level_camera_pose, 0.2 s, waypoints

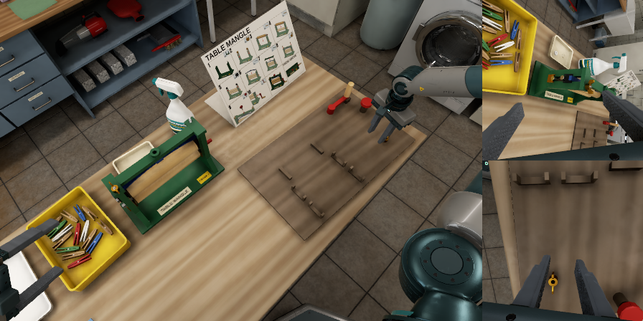R 440 914 605, -1 100 0, -50 0 87, 41. L -455 695 166, 25 62 74, 20 -79 59, 128. Base. Camera 994, -3 87 49, 100 4 0
R610729401499600500450500587041 L386674292525562574520421559128 B500500500

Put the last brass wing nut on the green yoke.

R623733406500600500441499581041 L386674291
